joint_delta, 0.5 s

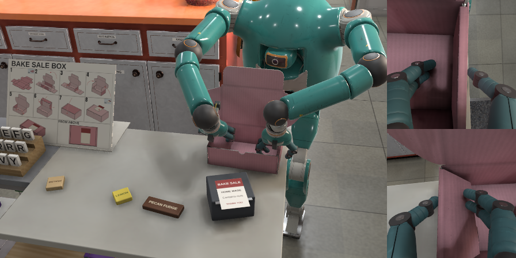R joints 109 32 -89 48 121 -113 -57, 491 -118 821, -68 -9 -73, -13 99 0, 40, tips 0 -28 146, 12 27 147, -12 31 147. L joints 110 43 -90 77 116 -85 -30, 480 79 786, -41 -3 -91, -10 99 1, 57, tips 0 35 146, 12 -33 147, -12 -45 147. Torso joints 389. Base. Camera 1543 290 1600, -75 -36 -55, -40 91 -5

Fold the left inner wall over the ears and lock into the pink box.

R477503495511496499512488t500509500i500491500m500502500 L496488490487497491503485i500500500m500518500 B500500500
